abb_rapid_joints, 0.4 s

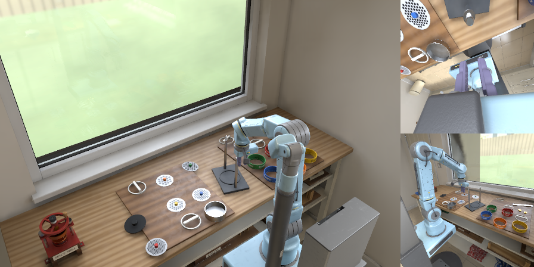R joints 8 0 0 122 -19 68 -13, 390 -48 227, 0 0 -100, -24 -97 0, 18. Torso joints 463. Base. Camera -529 814 1241, 68 -47 -56, -57 -82 -1
MoveAbsJ [8.4,0.2,0.3,122.2,-18.8,67.7,-12.5], vmax, fine, tool0;
g_MoveTo 18.4;
Set_torso [463.4];
Set_base [0.0,0.0,0.0];

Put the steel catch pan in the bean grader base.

MoveAbsJ [0.6,4.1,6.6,128.9,-15.6,55.2,13.3], vmax, fine, tool0;
